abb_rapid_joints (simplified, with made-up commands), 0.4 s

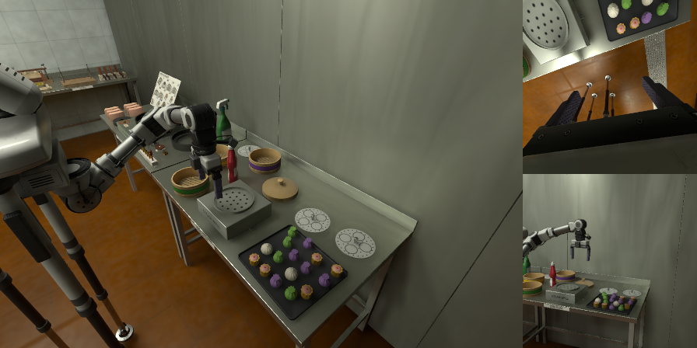R joints -14 117 70 93 61 107 92, 596 -297 380, 0 0 -100, 0 -100 0, 110. Torso joints 683. Base. Camera 355 -949 872, 46 69 -56, 83 -56 -1
MoveAbsJ [-13.7,117.0,70.0,92.5,60.8,106.6,92.0], v10, fine, tool0;
g_MoveTo 110.0;
Set_torso [682.7];
Set_base [0.0,0.0,0.0];

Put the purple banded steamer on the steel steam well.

Set_base [106.7,56.4,-0.1];
